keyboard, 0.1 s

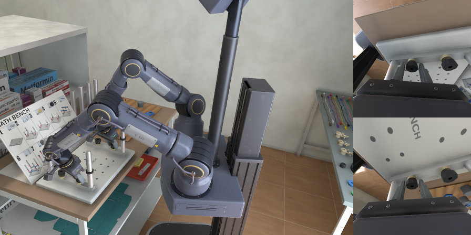R -255 831 1205, 23 92 33, -83 0 56, 36. L -347 832 941, 23 92 32, -82 1 57, 36. Base. Camera 1618, 4 47 88, 100 -8 0

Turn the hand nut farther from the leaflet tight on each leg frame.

R> x11 L> x10
